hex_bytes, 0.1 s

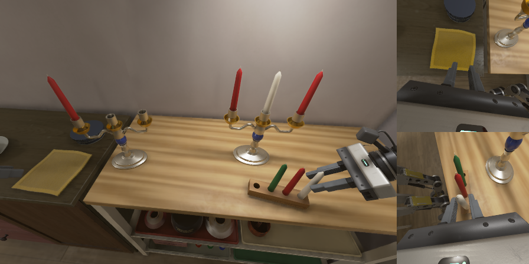R 296 372 218, -68 72 14, 20 0 98, 27. L -484 358 238, 15 83 54, 96 0 -27, 26. Base. Head -5 43. Camera 483, 0 68 74, 100 0 0

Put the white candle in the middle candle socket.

800800800800800800FEF800800800800800800C25800800800800800
